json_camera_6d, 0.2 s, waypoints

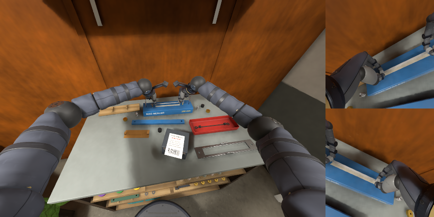R 115 -51 735, -18 73 66, -7 -68 73, 1, tips 15 35 124, 16 57 126, 6 45 63, -10 43 56, -22 42 51. L -51 -40 722, 19 71 68, 14 67 -73, 1, tips 16 -35 124, 17 -56 125, 7 -45 62, -10 -43 56, -22 -42 50. Base. Head 0 43. Camera 547, 0 -73 -68
{"right": {"position": [0.115, -0.051, 0.735], "rotation": [-0.981, -0.083, -0.174, -0.073, -0.676, 0.733], "gripper": 0.001, "thumb": [0.015, 0.035, 0.124], "index": [0.016, 0.057, 0.126], "middle": [0.006, 0.045, 0.063], "ring": [-0.010, 0.043, 0.056], "little": [-0.022, 0.042, 0.051]}, "left": {"position": [-0.051, -0.040, 0.722], "rotation": [0.973, -0.230, -0.026, 0.138, 0.668, -0.732], "gripper": 0.001, "thumb": [0.016, -0.035, 0.124], "index": [0.017, -0.056, 0.125], "middle": [0.007, -0.045, 0.062], "ring": [-0.010, -0.043, 0.056], "little": [-0.022, -0.042, 0.050]}, "base": [0.000, 0.000, 0.000], "head": [-0.001, 0.751]}

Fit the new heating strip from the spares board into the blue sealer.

{"right": {"position": [0.116, -0.048, 0.739], "rotation": [-0.981, -0.083, -0.174, -0.073, -0.676, 0.733], "gripper": 0.000, "thumb": [0.018, 0.052, 0.118], "index": [0.019, 0.039, 0.119], "middle": [0.006, 0.045, 0.063], "ring": [-0.011, 0.043, 0.055], "little": [-0.021, 0.042, 0.051]}, "left": {"position": [-0.049, -0.036, 0.725], "rotation": [0.973, -0.229, -0.027, 0.137, 0.668, -0.732], "gripper": 0.000, "thumb": [0.017, -0.050, 0.118], "index": [0.019, -0.040, 0.119], "middle": [0.007, -0.045, 0.063], "ring": [-0.010, -0.044, 0.056], "little": [-0.022, -0.042, 0.050]}, "base": [0.000, 0.000, 0.000], "head": [0.001, 0.751]}
